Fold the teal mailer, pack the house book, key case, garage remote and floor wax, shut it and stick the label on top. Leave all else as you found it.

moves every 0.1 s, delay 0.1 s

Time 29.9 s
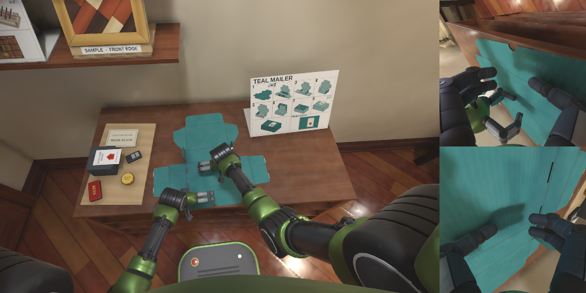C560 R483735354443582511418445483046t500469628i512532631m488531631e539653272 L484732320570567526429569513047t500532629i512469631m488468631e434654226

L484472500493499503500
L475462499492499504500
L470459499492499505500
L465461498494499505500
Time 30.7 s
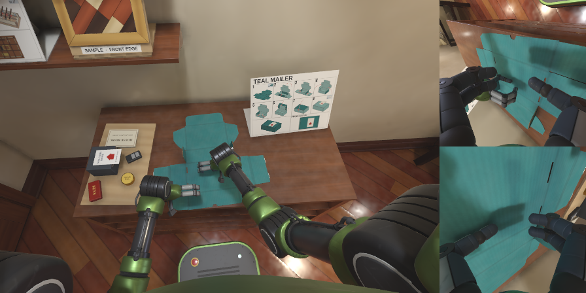C560 R483735354443582511418445483046t500469629i512532631m488531631e539653272 L468713319563575520423564504047t500532629i512469631m488468631e437654223

hold
L500500501
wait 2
L488510499502499504500
L477520498503498507500
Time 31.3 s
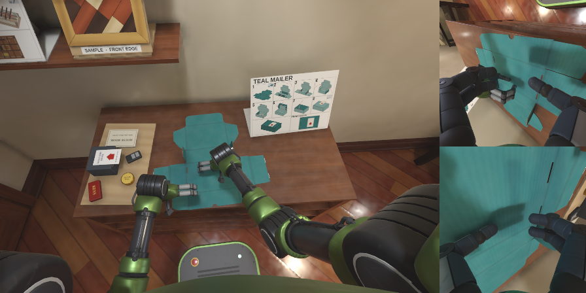C560 R483735354443582511418445483046t500469629i512532631m488531631e539653272 L467712319563575519423563504047t500532629i512469631m488468631e438654222

L467528495504497510500
L465529495505497510500
L465529495505497511500
L468529495505497510500
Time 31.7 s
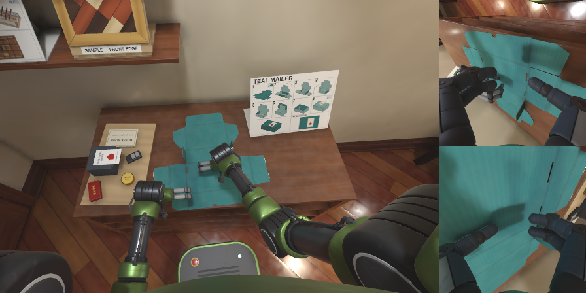C560 R483735354443582511418445483046t500469629i512532631m488531631e539653272 L458719318556580524418556504047t500532629i512469631m488468631e439653219

L479531497503497508500
L490533499
L499531501
L503526501
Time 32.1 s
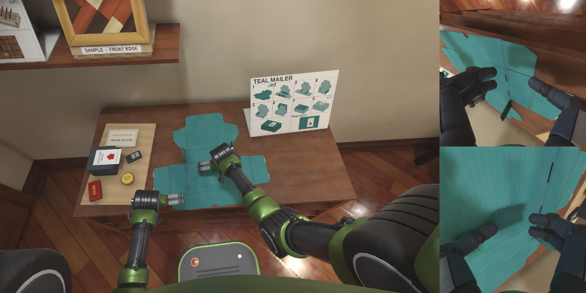C560 R483735354443582511418445482046t500469629i512532631m488531631e539653273 L450729317548583529413549504047t500532629i512469631m488468631e440652218

Rt500478505 L506516502
L507508502
L508502502
L508502501t500501501
